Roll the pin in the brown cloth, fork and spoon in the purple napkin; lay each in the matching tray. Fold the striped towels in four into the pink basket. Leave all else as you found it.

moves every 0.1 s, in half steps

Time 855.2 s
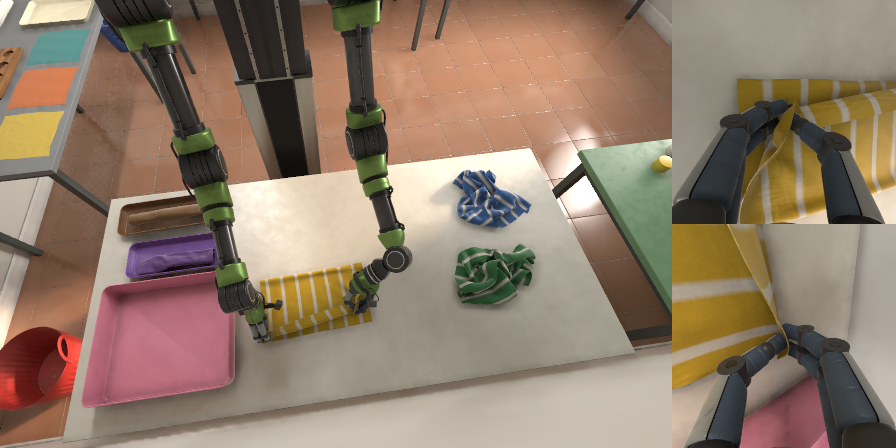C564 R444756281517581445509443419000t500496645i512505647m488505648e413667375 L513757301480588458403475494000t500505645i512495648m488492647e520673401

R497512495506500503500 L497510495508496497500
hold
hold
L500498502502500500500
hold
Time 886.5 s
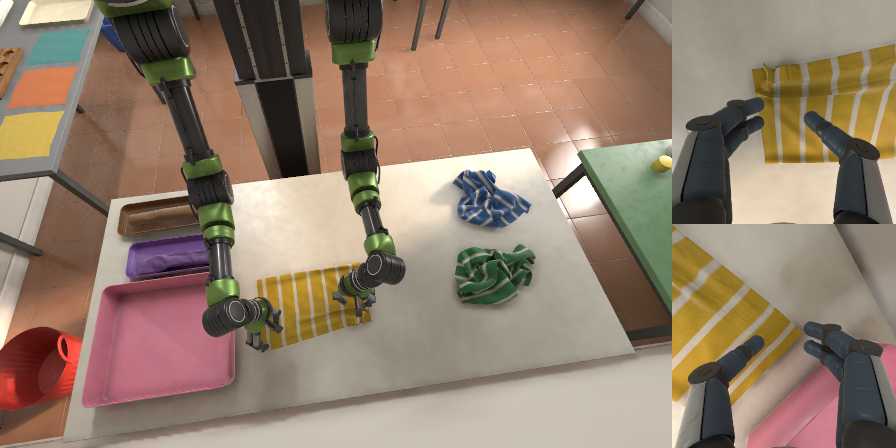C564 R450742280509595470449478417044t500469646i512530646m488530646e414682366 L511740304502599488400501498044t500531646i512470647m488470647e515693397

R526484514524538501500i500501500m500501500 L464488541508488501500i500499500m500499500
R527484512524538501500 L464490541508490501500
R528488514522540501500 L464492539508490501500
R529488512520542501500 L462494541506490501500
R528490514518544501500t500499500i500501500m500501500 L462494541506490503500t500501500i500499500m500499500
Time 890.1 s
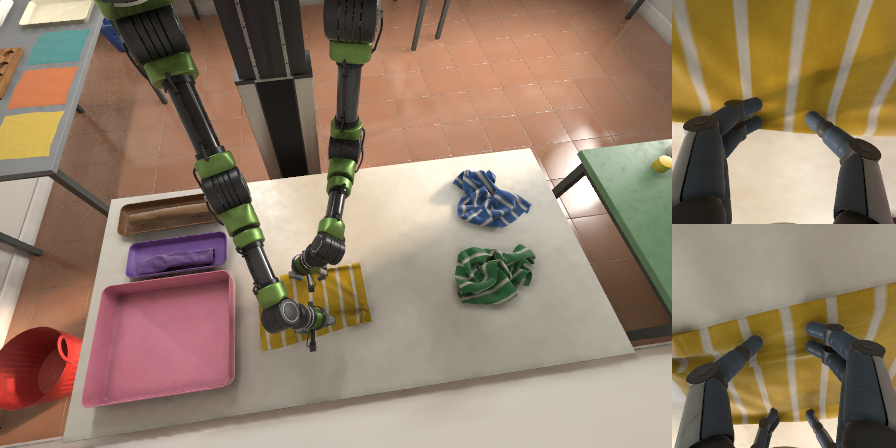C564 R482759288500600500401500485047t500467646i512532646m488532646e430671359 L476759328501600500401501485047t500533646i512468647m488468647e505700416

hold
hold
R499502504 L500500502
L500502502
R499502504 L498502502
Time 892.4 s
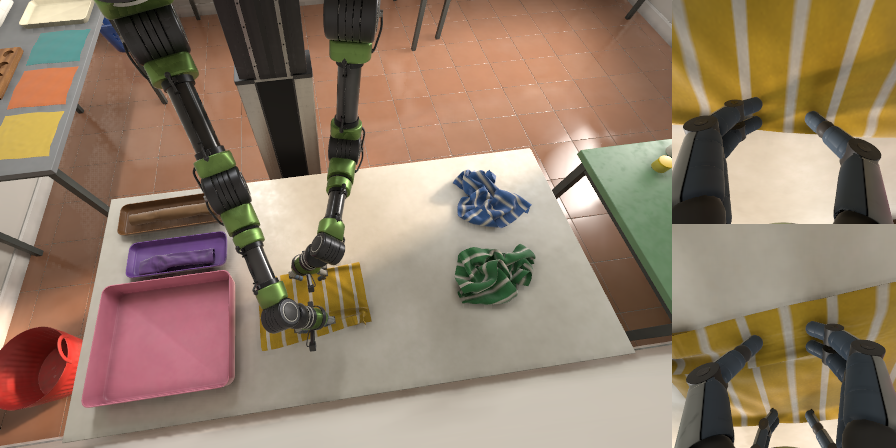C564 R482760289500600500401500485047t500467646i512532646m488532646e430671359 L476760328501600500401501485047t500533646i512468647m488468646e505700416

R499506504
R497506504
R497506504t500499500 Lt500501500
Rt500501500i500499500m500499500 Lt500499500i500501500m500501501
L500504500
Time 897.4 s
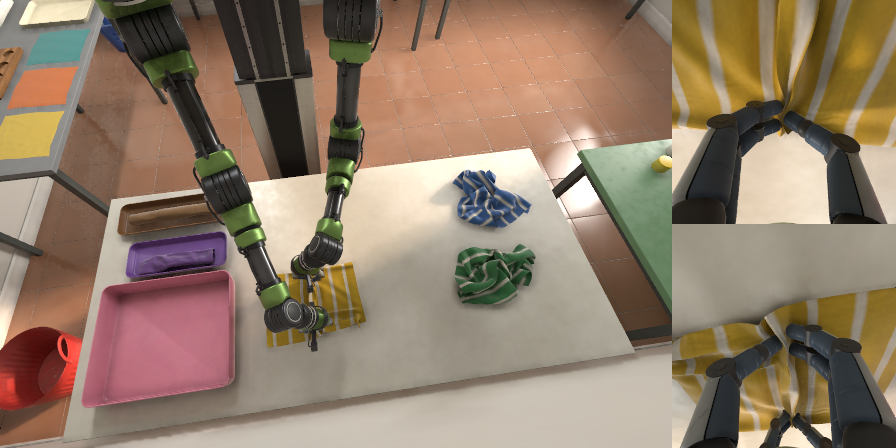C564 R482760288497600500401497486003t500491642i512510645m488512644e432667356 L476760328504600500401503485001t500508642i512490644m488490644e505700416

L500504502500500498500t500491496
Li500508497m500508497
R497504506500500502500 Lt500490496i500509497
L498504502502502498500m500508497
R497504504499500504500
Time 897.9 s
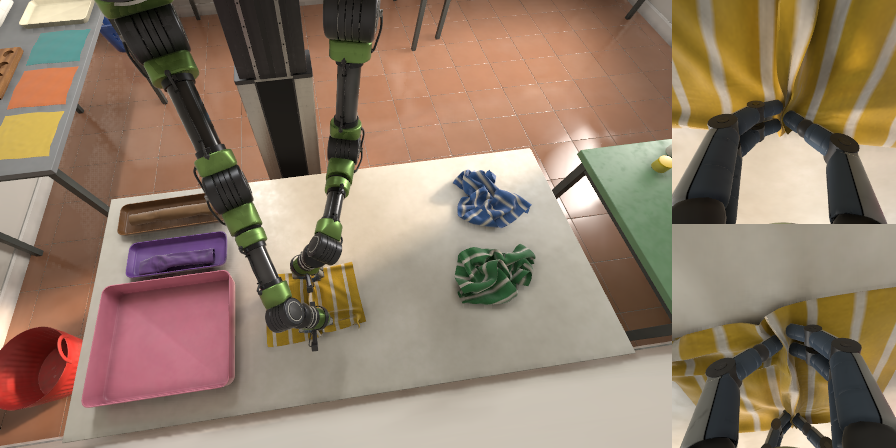C564 R482760289496600499401495486003t500491642i512510645m488512644e432667357 L476760328504600501401505485000t500508642i512490645m488491644e505700416

L500504502501500496500
R497504504499500504500 L500504502501500496500m500509497
L500504502501500496500
R497502506499500504500
L500506502501500496500
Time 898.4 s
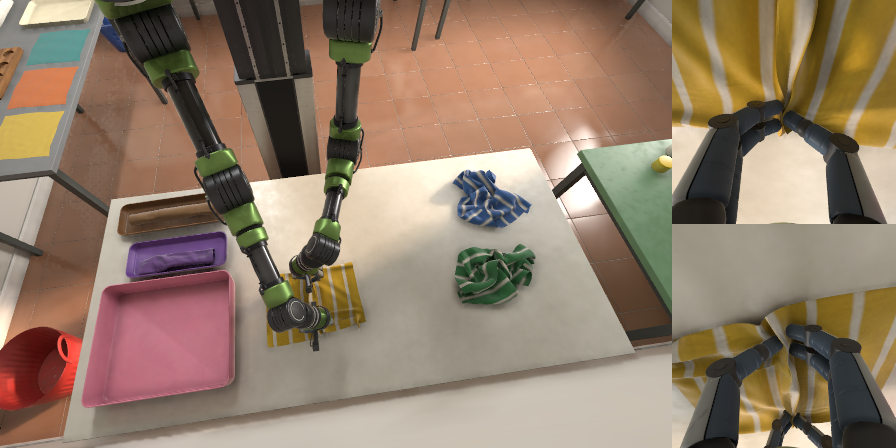C564 R482760288493600499401493486003t500491642i512510645m488512644e433666356 L476760328507600501401507485000t500508643i512490645m488491645e505700415

R497504506 L500506502500500498500t500489495
Rt500509497i500492497
L500504502
hold
Rm500491497
Rt500509496
Ri500491497
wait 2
R495496503 L500494502
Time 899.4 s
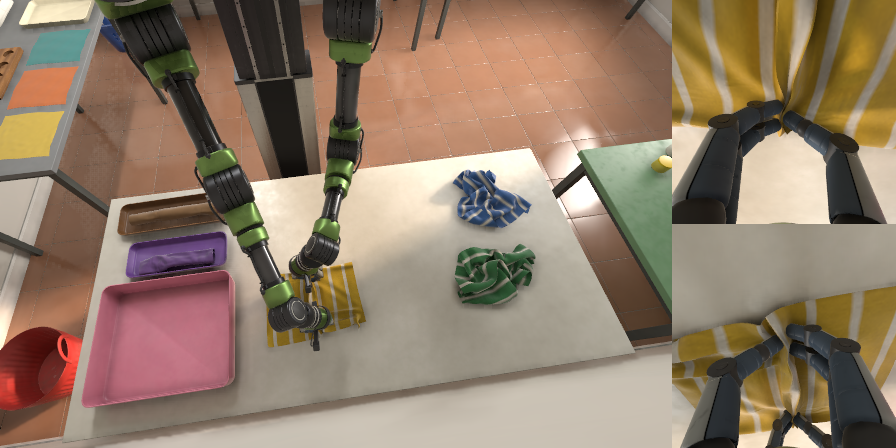C564 R482760289493600499401493486002t500491642i512510645m488512645e433666356 L476760328507600501401507485000t500507642i512490645m488491645e504700415

R495486503 L500484502
R497476504 L500476502i500510496
R497470504m500491497 L500470502
R497468506t500509496 L500468502
R497468506 L499470504
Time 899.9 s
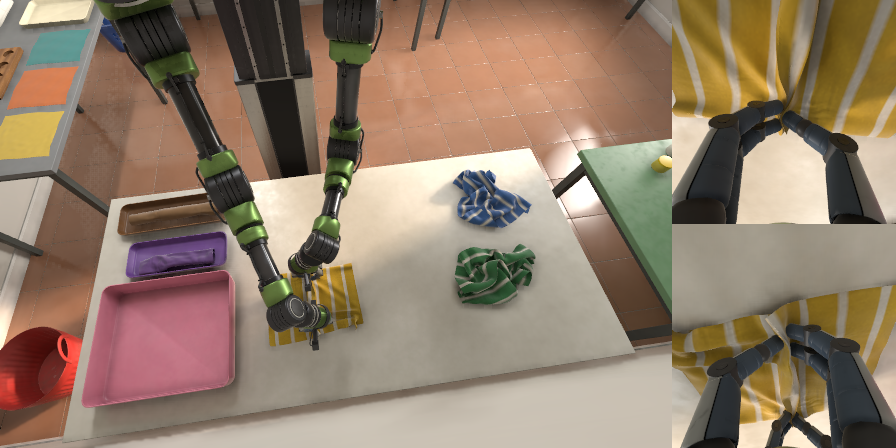C564 R482756289492600499401492486001t500492642i512510645m488510645e431672360 L476755328507600501401507485000t500507642i512491645m488492645e505700416

Rt500510496i500491496 L500478502
R500488502
hold
Rm500491497
hold
hold
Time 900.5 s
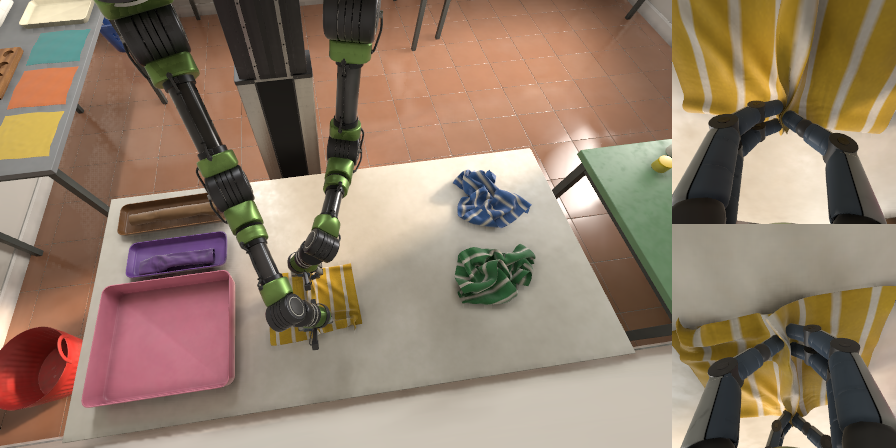C564 R482754289492600499401492486001t500492642i512510645m488510645e431673361 L476753328507600501401507485000t500507642i512491645m488492645e505700416

R497486504498500500500i500490496 L500488502
R497474504 L500474502498500500500
R497452504494498497500 L500454502496500501500
R500436502493498495500 L498438502493500503500
R498424502493498495500 L498426502492500503500
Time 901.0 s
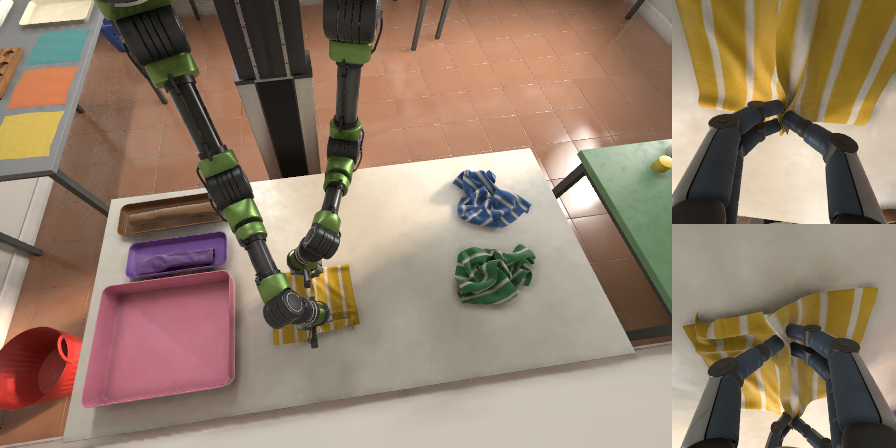C564 R482749289493600497401493485001t500492642i512510645m488510645e429677365 L476749328507600500401507485000t500507642i512491645m488492645e505700416

R498418500493500495500 L500420502492500503500
R498414500493500495500 L500418502492500503500
R500414500493500495500 L500416500492500503500
R500414500491498495500 L500416500490500501500
R500414500491498495500 L500416498490500501500
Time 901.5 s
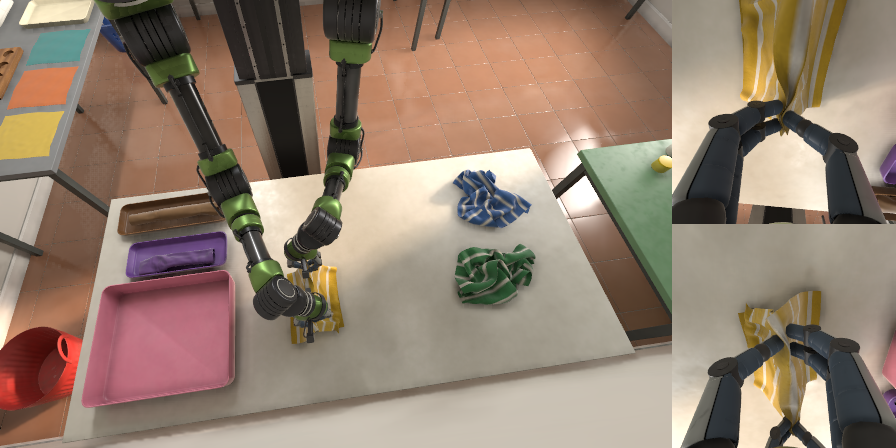C564 R482732288497600491401496485001t500492642i512510645m488510645e427680368 L476732328505600493401503485000t500507642i512491645m488492645e505700416

R498416498490500497500 L498416498490500501500
R497416495490500497500 L497416495490500501500
R495416493490500497500 L495416493490500501500
R493416491490500497500 L495416491490500501500
R494416489490500497500 L494416489490500501500
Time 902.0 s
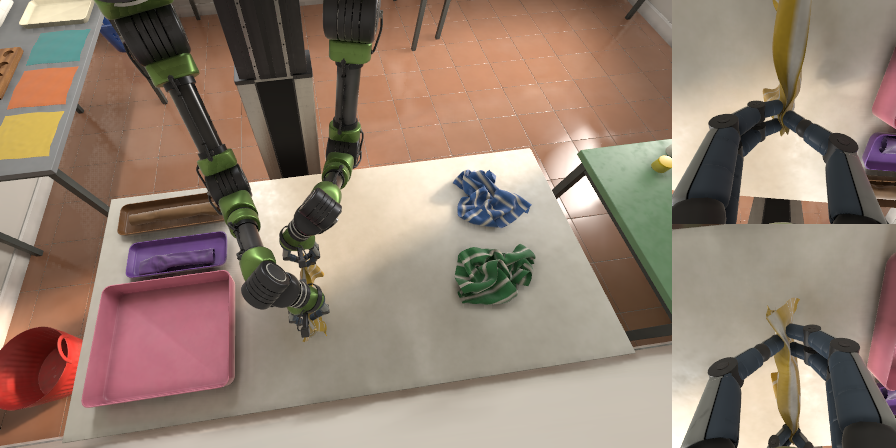C564 R481712287501599483401498485001t500492642i512510645m488510645e426680368 L475712326504599484401502485000t500507642i512491645m488492645e504699412

R494416487490500497500m500491496 L494416487490500501500
R494418487490500497500 L492418487490500501500
R492422487490500497500 L492422485490500501500
R494436489492500497500 L494438489492500499500
R495452491 L495454491494502499500
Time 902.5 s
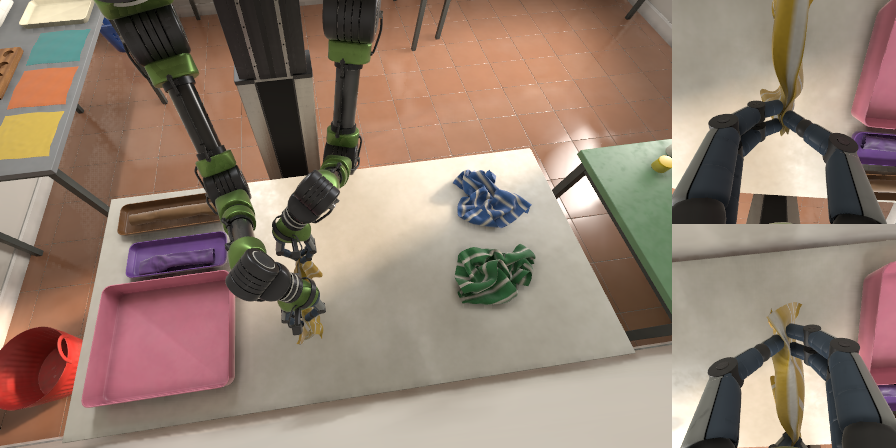C564 R480696283503597477401500485001t500492642i512510645m488510645e427678365 L474696323504597477401500485000t500507642i512491645m488492645e502696404

R497472495496500499500 L497472495
R498486500 L498486500498500500500
hold
hold
hold
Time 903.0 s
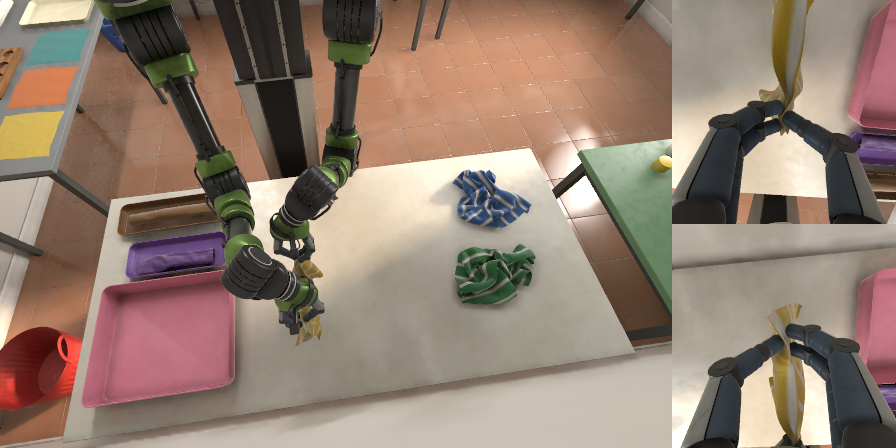C564 R480692282504597475401500485001t500492642i512510645m488510645e427677364 L474693322504597476401500485000t500507642i512491645m488492645e501695402

hold
hold
R500500500
hold
hold
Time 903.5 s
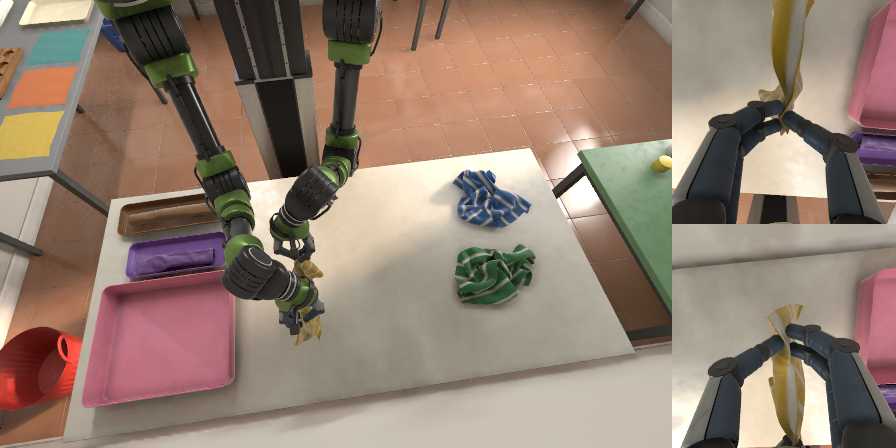C564 R480693282503597475401500485001t500492642i512510645m488510645e427677364 L474693322504597476401500485000t500507642i512491645m488492645e501695402

hold
hold
hold
hold
hold
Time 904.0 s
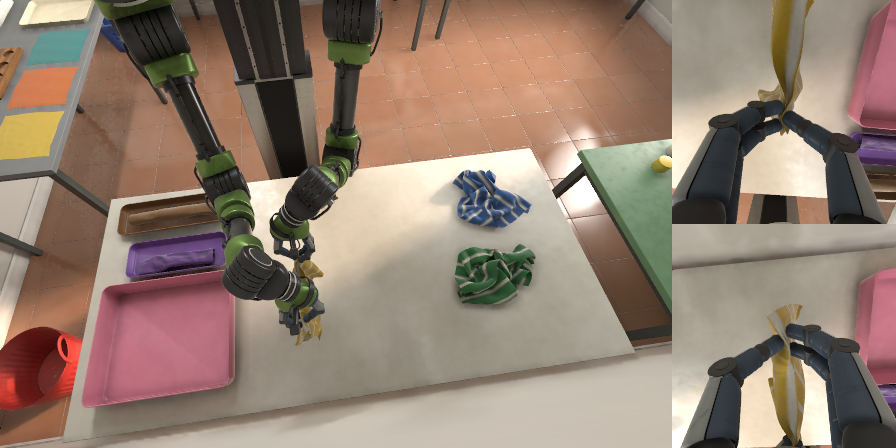C564 R480693282503597475401500485001t500492642i512510645m488510645e427677364 L474693322504597476401500485000t500507642i512491645m488492645e501695402

hold
hold
hold
hold
hold
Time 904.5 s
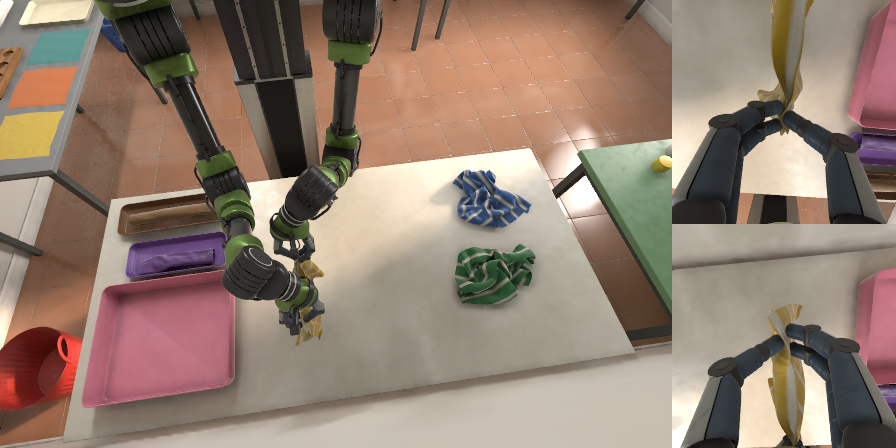C564 R480693282503597475401500485001t500492642i512510645m488510645e427677364 L474693322504597476401500485000t500507642i512491645m488492645e501695402

hold
B500499500
B500493500
B501481500
B502467501
B502456501
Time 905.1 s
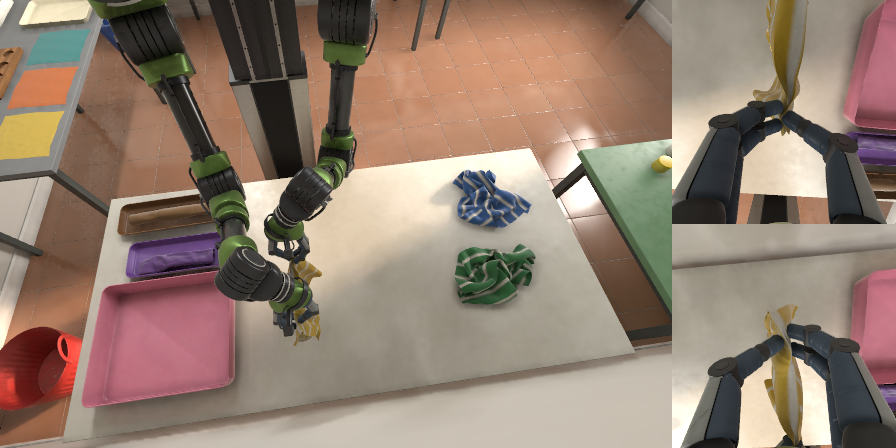C564 R474692281503597475401499485001t500492642i512510645m488510645e420677362 L468693321503597476401500485000t500507642i512491645m488492645e494695400

B502447501
B503441501
R499498504 B504439502
B503441502
B502446501
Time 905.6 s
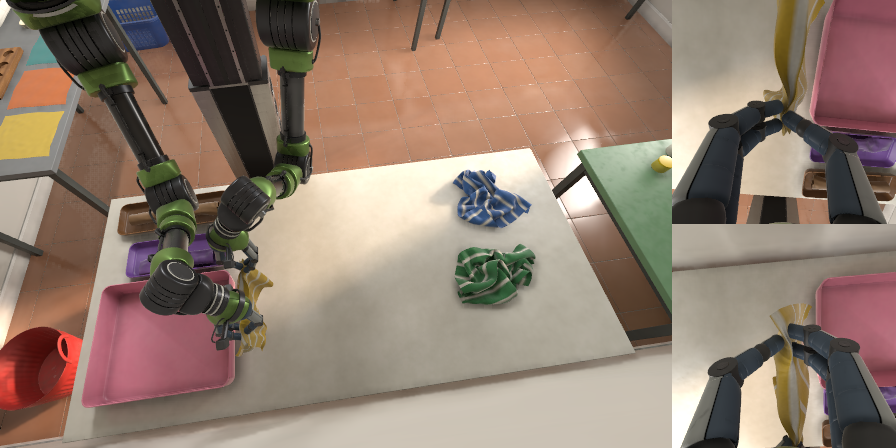C564 R443693275504597475401500484001t500492642i512510645m488510645e390677356 L436693314504597476401501484000t500507642i512491645m488492645e464695395

B502453501
B502464501
B502476500
hold
hold
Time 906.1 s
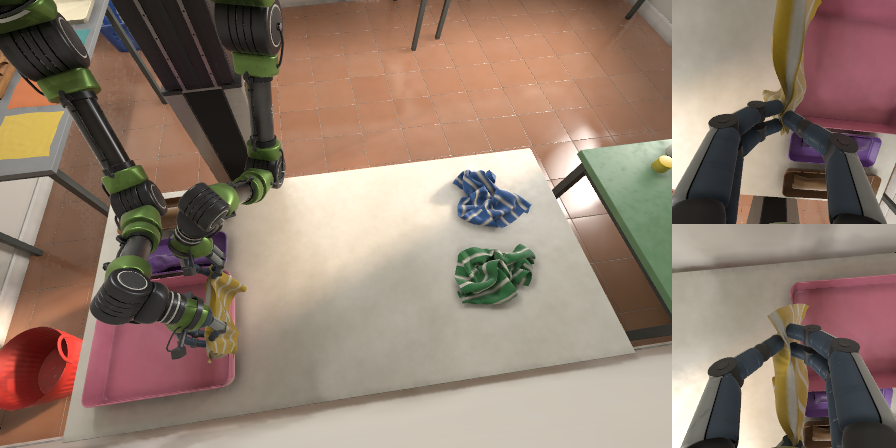C564 R425693272504597475401500484001t500492642i512510645m488510645e374677353 L419693311505597476401501484000t500507642i512491645m488492645e447695392

hold
hold
hold
hold
hold
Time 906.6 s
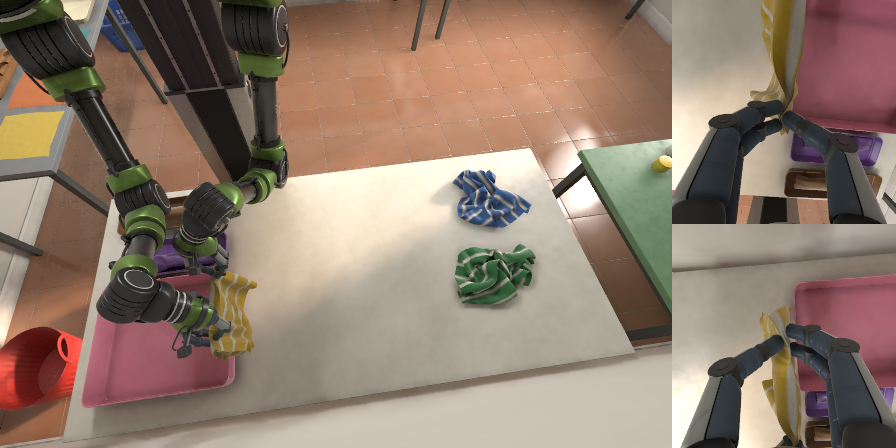C564 R427693272504597475401500484001t500492642i512510645m488510645e374677353 L421693311504597476401500484000t500507642i512491645m488492645e448695392

hold
hold
hold
hold
hold
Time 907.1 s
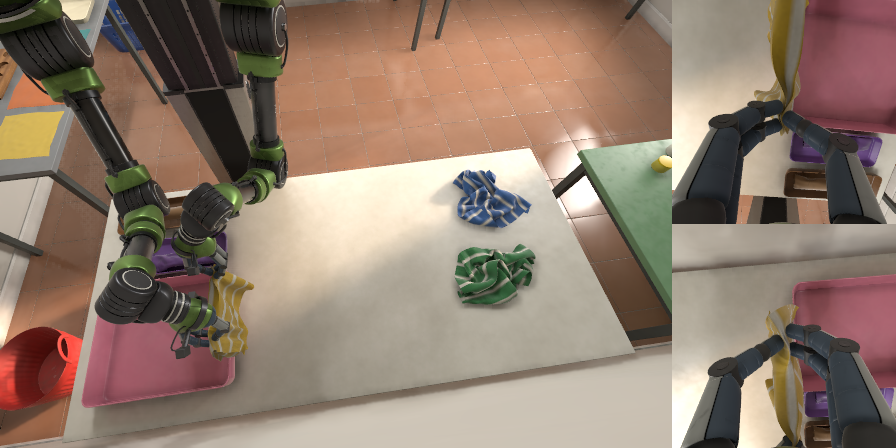C564 R427693272504597475401500484001t500492642i512510645m488510645e374677353 L421693311504597476401500484000t500507642i512491645m488492645e448695392

hold
hold
hold
hold
hold
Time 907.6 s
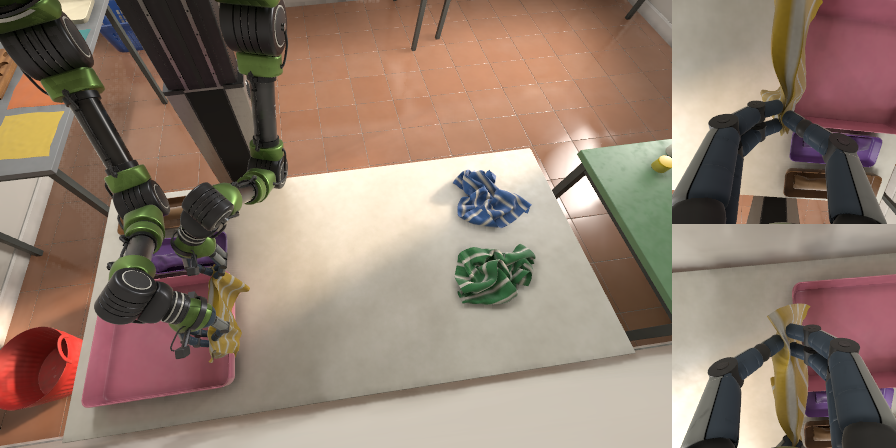C564 R427693272504597475401500484001t500492642i512510645m488510645e374677353 L420693311504597476401500484000t500507642i512491645m488492645e448695392

hold
hold
hold
hold
hold
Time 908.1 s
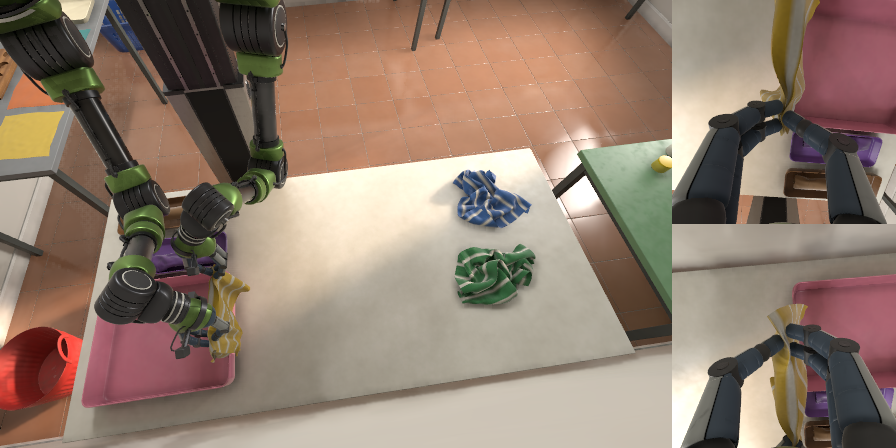C564 R427693272504597475401500484001t500492642i512510645m488510645e374677353 L421693311504597476401500484000t500507642i512491645m488492645e448695392

hold
hold
hold
hold
hold
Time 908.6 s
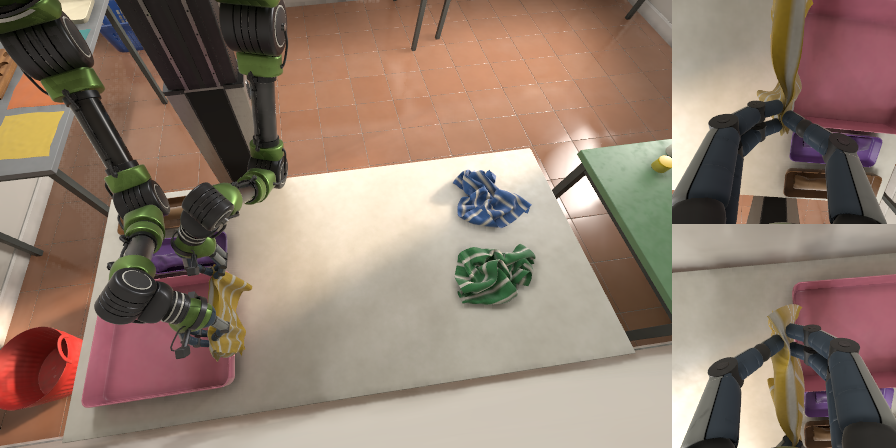C564 R427693272504597475401500484001t500492642i512510645m488510645e374677353 L421693311504597476401500484000t500507642i512491645m488492645e448695392

hold
hold
hold
hold
hold
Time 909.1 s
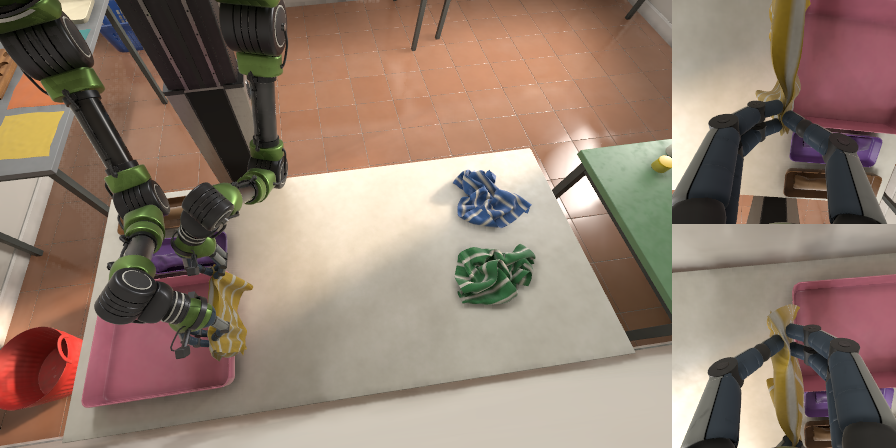C564 R427693272504597475401500484001t500492642i512510645m488510645e374677353 L421693311504597476401500484000t500507642i512491645m488492645e448695392

hold
hold
hold
hold
hold
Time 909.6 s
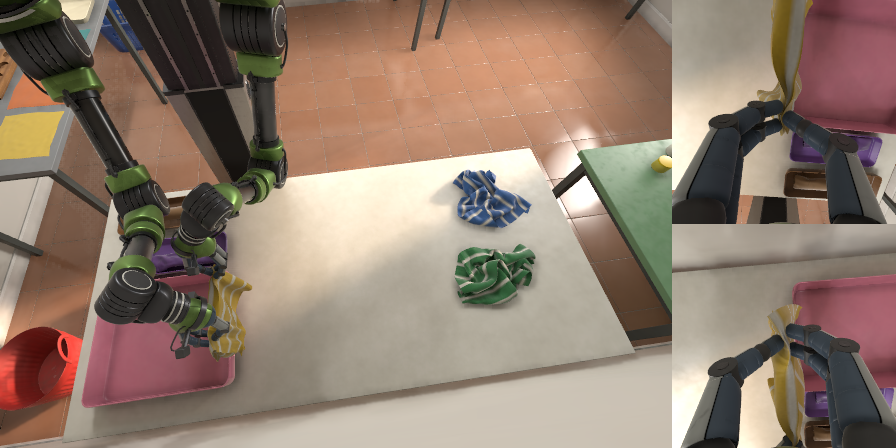C564 R427693272504597475401500484001t500492642i512510645m488510645e374677353 L421693311504597476401500484000t500507642i512491645m488492645e448695392

hold
hold
hold
hold
hold
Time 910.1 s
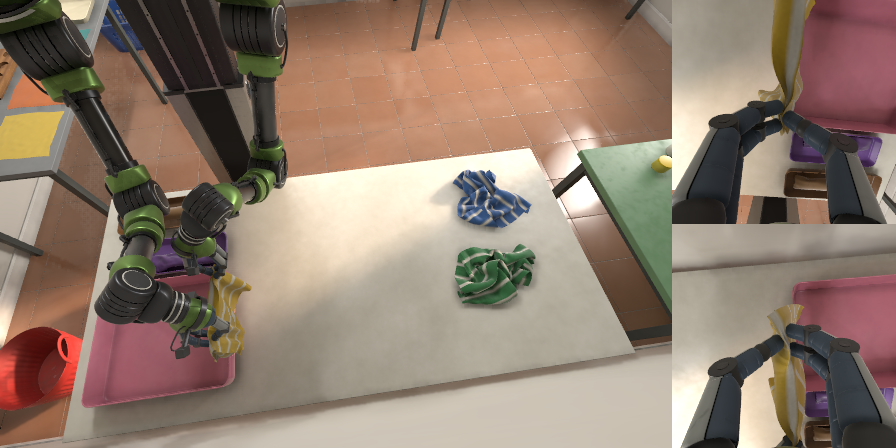C564 R427693272504597475401500484001t500492642i512510645m488510645e374677353 L421693311504597476401500484000t500507642i512491645m488492645e448695392

hold
hold
hold
hold
hold
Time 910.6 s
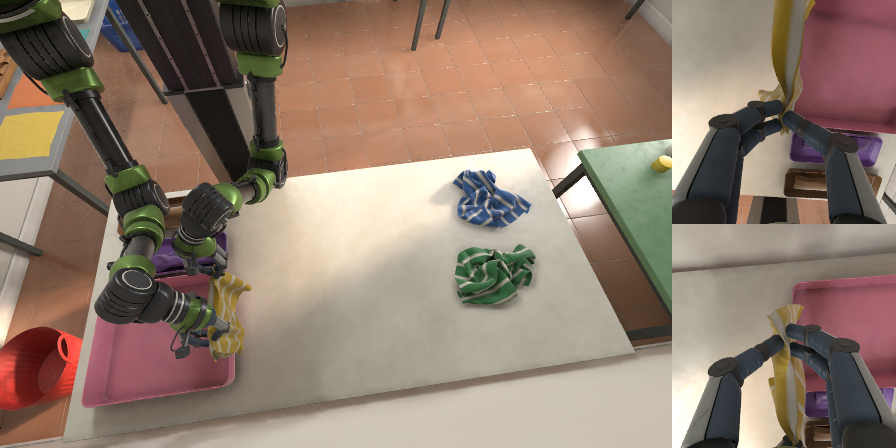C564 R427693272504597475401500484001t500492642i512510645m488510645e374677353 L421693311504597476401500484000t500507642i512491645m488492645e448695392

hold
hold
hold
hold
R490500502 L491500503
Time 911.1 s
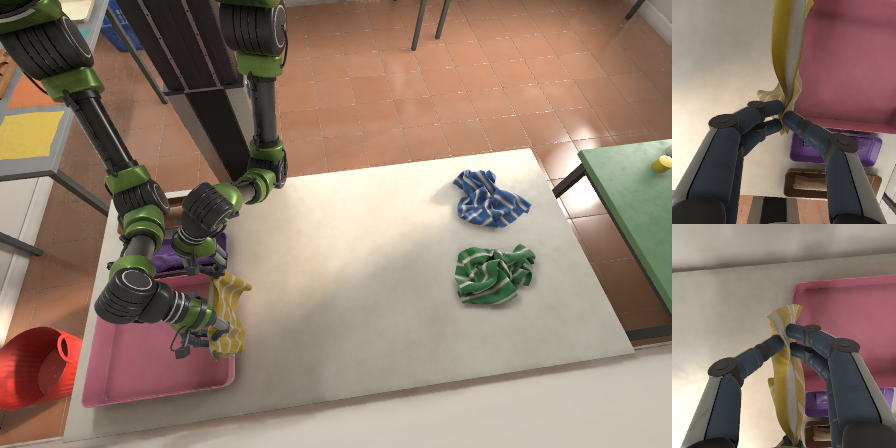C564 R427693272504597475401500484001t500492642i512510645m488510645e374677353 L421693311504597476401500484000t500507642i512491645m488492645e448695392

R480504501 L482504501
R465508501 L467508501
R453514501500502500500 L455514501500502500500
R447518500 L449518500
R447524500 L447524500
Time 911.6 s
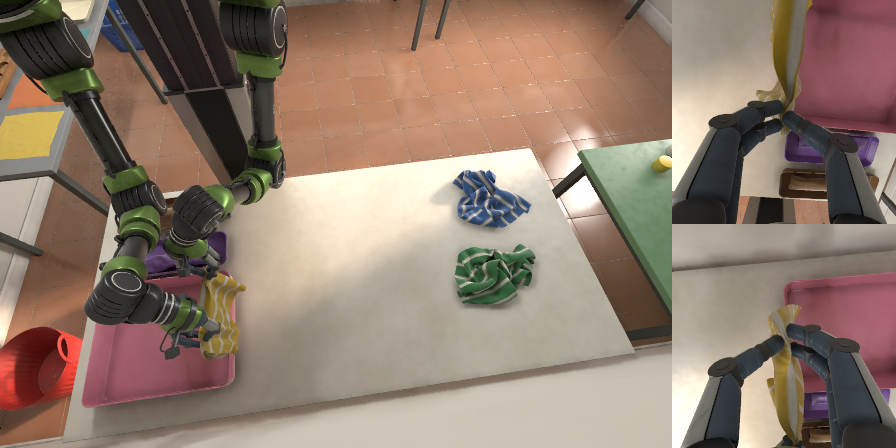C564 R421694272504597475401500485001t500492642i512510645m488510645e370679354 L415694311504597476401500485000t500507642i512491645m488492645e446695392

R450528498 L452528499
R456532497 L456532499
R460538498 L462538498
R464544498 L466544497
R466548497 L468550497
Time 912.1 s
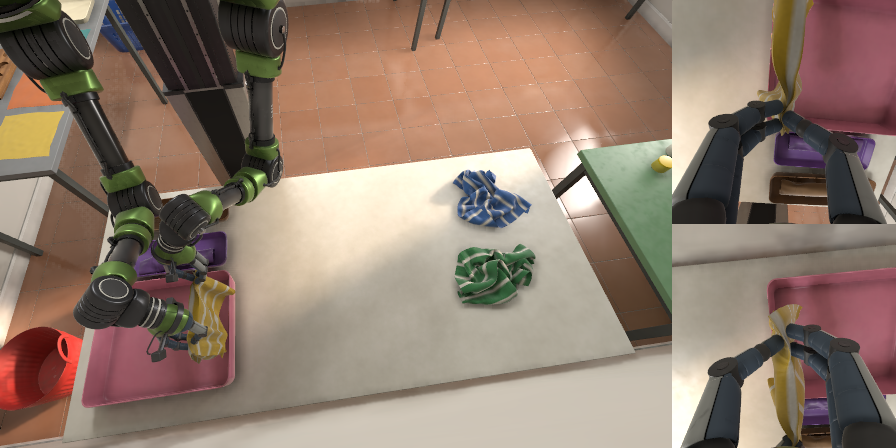C564 R411702271504597475401500485001t500492642i512510645m488510645e365683357 L405702310504597476401501485000t500507642i512491645m488492645e443696394

R468552497 L468554497
R470554497500500500500 L468554499
R470556497 L470554499
R472554498502500500500 L472554498502500502500
R472552498504500501500 L472554498
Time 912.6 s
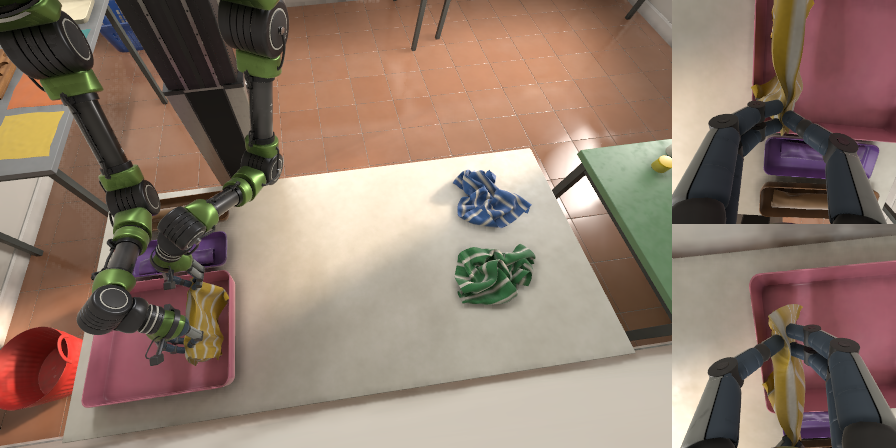C564 R404714270504597476401500485001t500492642i512510645m488510645e361686360 L398714309504597476401500485000t500507642i512491645m488492645e443697398

R470550497506500501500 L472550498504500503500
R468548497 L468548497
R464544497502500498500 L464544497502500500500
R460542496 L458540496500500498500
R454538495500500498500 L454538497
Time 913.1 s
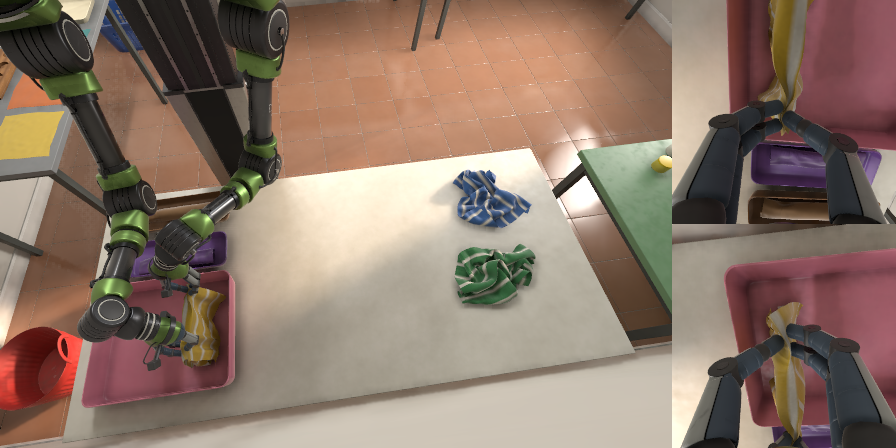C564 R397724269504598479401501485001t500492642i512510645m488510645e358687361 L391724308504598479401500485000t500507642i512491645m488492645e441697398

R452536495500500498500 L452536495501500496500
R450534494501500496500 L450536494
R450536494501500496500 L450534494501500496500
R452538495501500496500 L452536497
R454538495 L454536495499500496500
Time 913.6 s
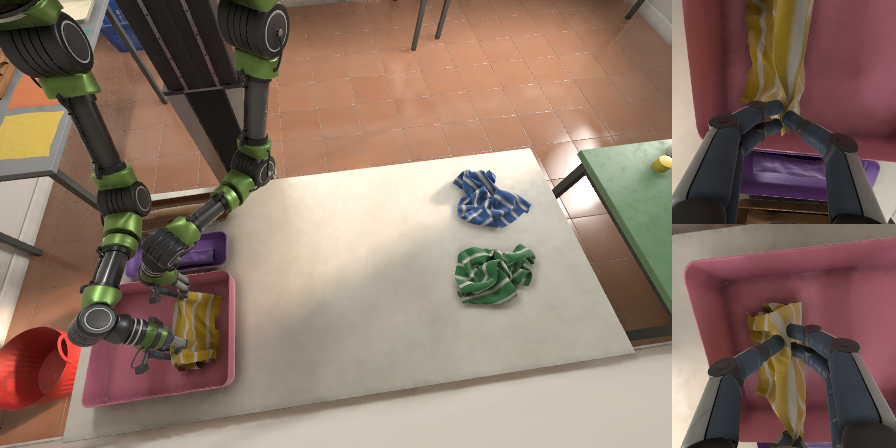C564 R388732267506598479401503485001t500492642i512510645m488510645e353688361 L382732307506598479401503485000t500507642i512491645m488492645e436695395

R454538497501500496500 L456538495
R454538497501500496500 L456540495501500496500
R456538495501500494500 L456540495501500496500
R456538495 L456540495501500496500
R456538495499498496500 L456538495499500496500
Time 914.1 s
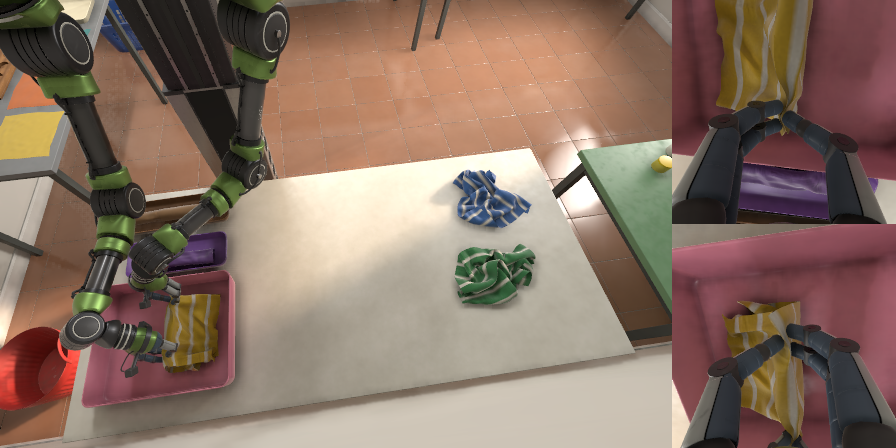C564 R377741266510597480401507485001t500492642i512510645m488510645e349688361 L371741305510597480401507485000t500507642i512491645m488492645e431692391

R456540495499498494500 L456538495501498496500
R456540495 L456538497501498494500
R454538495501500494500 L456538497501500494500
R456538495501500494500 L454538495499500494500
R456536495501500492500 L456538495499500494500
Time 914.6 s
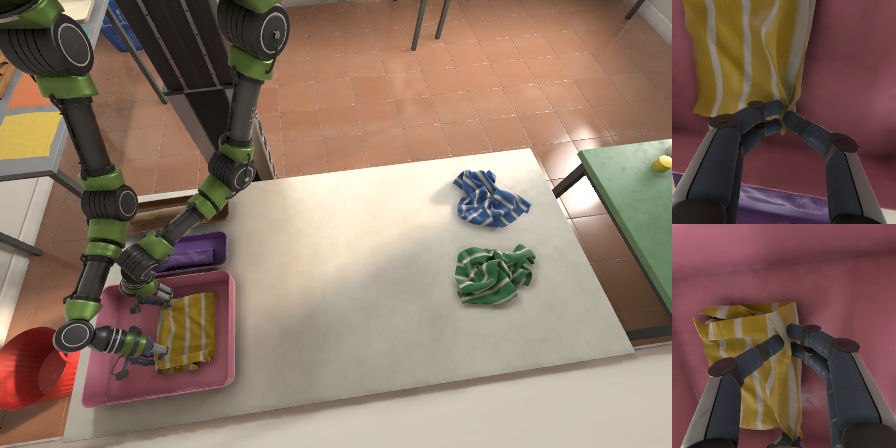C564 R367750264514597480402511484001t500492642i512510645m488510645e344686359 L361750304514597480402511484000t500507642i512491645m488492645e423687386

R456536495501498492500 L456536495501498492500
R458534496502498490500 L458534496501498492500
R466526497502498490500 L466526497502498490500
R476520498502500490500 L476520498502500490500
R486510500
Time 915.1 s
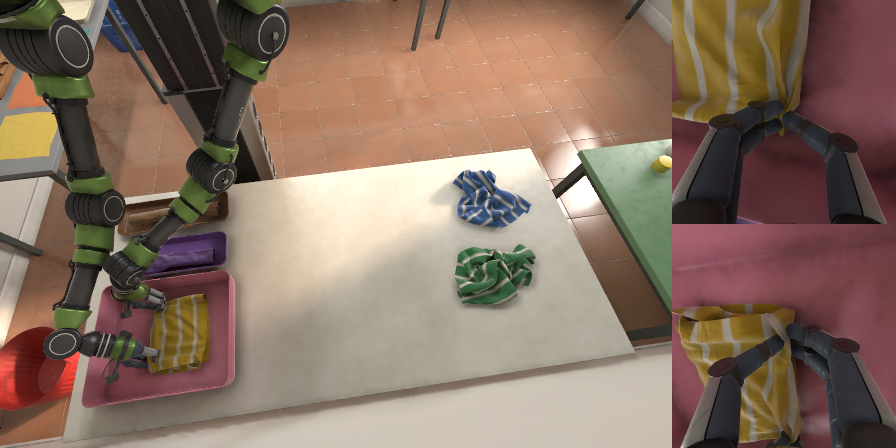C564 R360757263521596482403518483001t500492642i512510645m488510645e339682353 L353757303521596481403517483000t500507642i512491645m488492645e413678379

L496502501
hold
hold
hold
hold
hold
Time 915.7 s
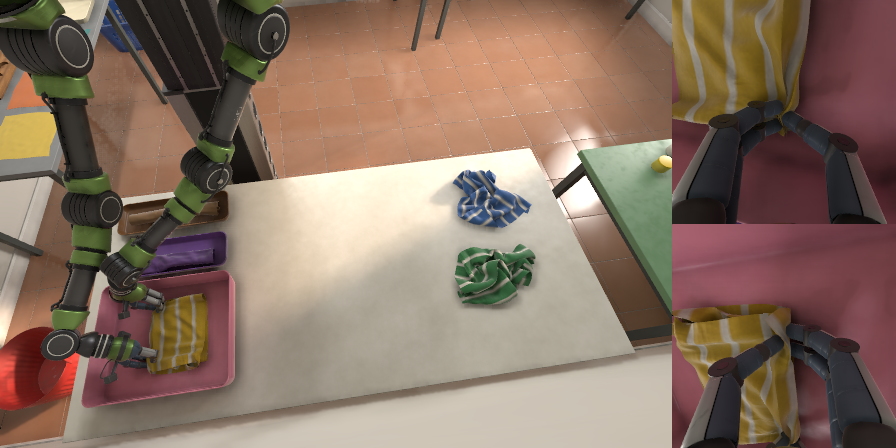C564 R358758263522596482403519484001t500492642i512510645m488510645e339682353 L352757302522596482403520484000t500507642i512491645m488492645e412676378

hold
Rt500509497i500492497m500493498 L501500504t500494498i500507498m500506498
R500498502498500502500t500505498i500495498m500495498 L501500504498500502500t500501501i500501500m500499500
R498500502497500504500t500497501i500501500m500502500 L500500502497500504500t500510503i500494502m500493502
R496500501499500506500t500492502i500506501m500506501 L498500502499500506500t500511503i500493501m500492502
R496498501499500506500t500490503i500508502m500508502 L498500502499500506500t500511502i500492501m500492502
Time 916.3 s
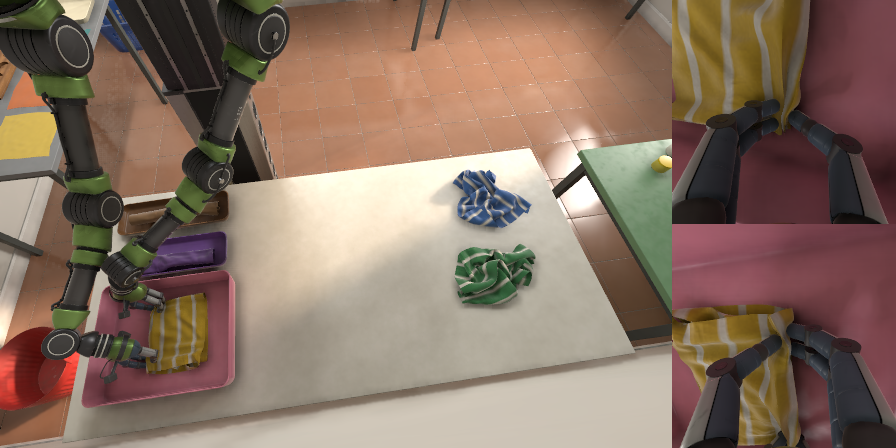C564 R358758263520596481403517483008t500487644i512513646m488513645e339682353 L352758302520596481403517483012t500515645i512486646m488486646e412677379

R496496501499500506500t500489502i500508501m500508501 L498498502499500508500t500507501i500494500m500491501
R496496501499500508500t500491502 L498498502499500508500i500496500m500492500
R496496501499500508500t500495500i500504500m500504500 L496496501499502508500t500503500i500496500m500491500
R494496501499500508500t500497500i500504500m500504500 L494496499497502508500t500503500i500496500m500491500
R490496500498502510500t500498500i500505500m500504500 L488496500497502510500t500504500i500496500
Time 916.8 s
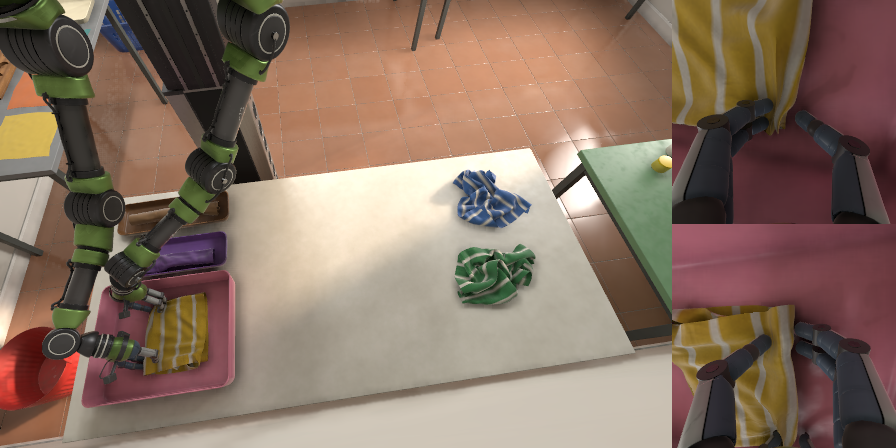C564 R356758262515597480402512483026t500477646i512521647m488521646e339683354 L350758302515597480402512484028t500522646i512479647m488475647e413678380

R484496500498502510500t500497500i500505500m500504500 L484496500498500510500t500504500i500496500m500498500
R480492499498502510500t500497500i500504500m500504500 L482492499498500512500t500504500i500496500
R478486499499500508500t500496500i500503500m500504500 L482486499498502512500t500504500i500496500m500500499
R482472497499500504500i500503500 L492474501498502514500i500497500m500500499
R488458498500500498500m500502500 L502460502498502514500t500502500m500499500
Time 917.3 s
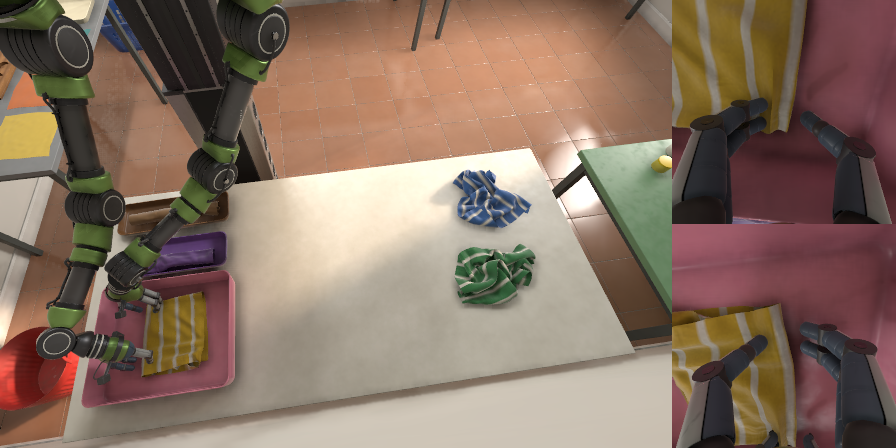C564 R352755262510597480402507484036t500473646i512526647m488526646e339683354 L347755301507597479401503485037t500527646i512474647m488473646e414679380

R496452499 L514454504m500500501
R500454500t500499500i500501500m500501500 L517452505499500508500t500501500i500499500m500499501
R502458502500500498500m500501500 L519456507
R500460502 L523460508501500504500
R502460502502498498500 L525462506501502504500
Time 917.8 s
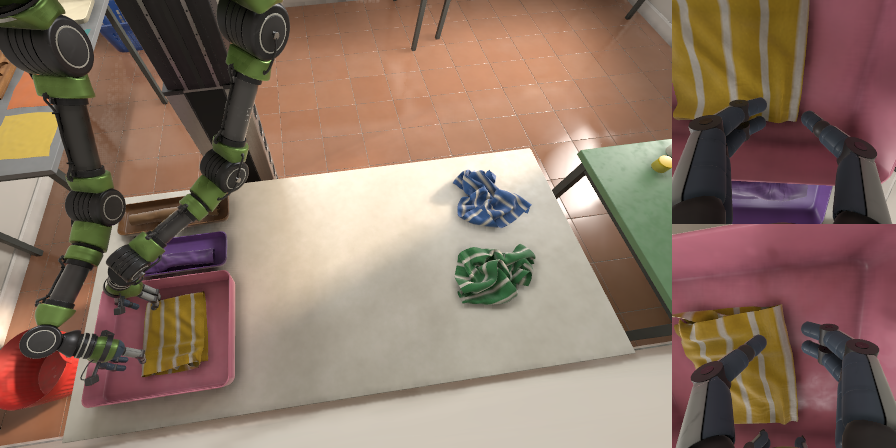C564 R351746261512597480402509484038t500472646i512527647m488527646e338684355 L350746302502598478401498485039t500528646i512473647m488472647e420685384

R502462502 L531464507
R504462503502500498500 L534462505501500504500
R506464503502500498500i500501500m500501500 L537464508t500501500i500499500
R506466503504500499500 L541466508504500503500
R508468503 L545470509
